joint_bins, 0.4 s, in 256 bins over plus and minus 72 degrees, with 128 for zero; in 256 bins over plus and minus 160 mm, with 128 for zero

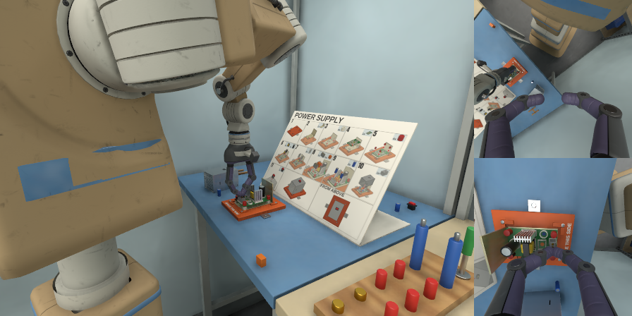R joints 102 -9 -121 76 -61 18 18, 399 -42 58, 0 0 -100, -93 37 0, 0, tips 0 -6 145, 0 4 146. L joints 149 17 -94 109 -84 56 124, 264 140 379, 0 0 -100, -51 86 0, 25, tips 0 21 130, 0 -20 130. Torso joints 539. Base. Camera -116 -484 350, 72 64 -27, 65 -76 -3

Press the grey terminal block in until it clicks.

125 128 127 127 129 126 127 0 128 136 122 128 117 119 128 128 127 127 128 128 127 49 128 128 128 128 128 128 128 128 128 128
